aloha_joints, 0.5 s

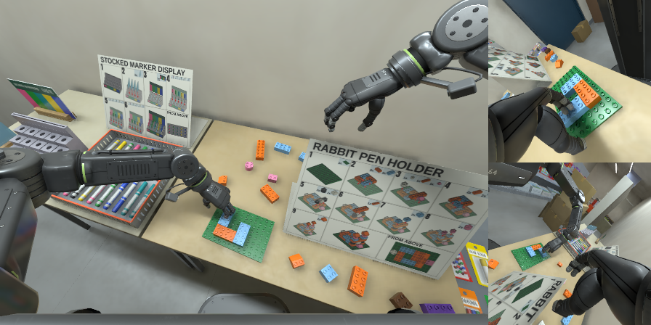R joints 112 66 -99 105 129 -73 -49, 449 -220 331, 0 1 -100, 7 100 1, 51, tips 13 7 105, 20 71 105, 6 71 105, -8 34 56, -18 33 50. L joints 74 42 -104 106 100 -50 -59, 389 81 44, 4 8 -100, 38 92 9, 50, tips 12 -7 104, 20 -70 105, 5 -70 104, -8 -34 55, -18 -32 49. Torso joints 728. Base. Head 0 52. Camera 128 -1 612, 62 0 -78, 0 -100 0
[1.300, 0.735, -1.816, 1.852, 1.742, -0.865, -1.025, 0.62, 0.012, -0.007, 0.104, 0.020, -0.070, 0.105, 0.005, -0.070, 0.104, -0.008, -0.034, 0.055, -0.018, -0.032, 0.049, 1.948, 1.149, -1.724, 1.834, 2.249, -1.268, -0.854, 0.63, 0.013, 0.007, 0.105, 0.020, 0.071, 0.105, 0.006, 0.071, 0.105, -0.008, 0.034, 0.056, -0.018, 0.033, 0.050, 0.728, 0.000, 0.000, 0.000, 0.000, 0.900]

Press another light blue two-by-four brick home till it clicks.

[1.264, 0.715, -1.823, 1.803, 1.734, -0.851, -1.057, 0.65, 0.013, -0.008, 0.104, 0.020, -0.072, 0.105, 0.005, -0.072, 0.106, -0.008, -0.034, 0.056, -0.018, -0.032, 0.049, 1.944, 1.139, -1.725, 1.819, 2.252, -1.271, -0.860, 0.63, 0.013, 0.008, 0.105, 0.020, 0.071, 0.105, 0.006, 0.071, 0.105, -0.008, 0.034, 0.055, -0.018, 0.033, 0.050, 0.727, 0.000, 0.000, 0.000, 0.003, 0.903]
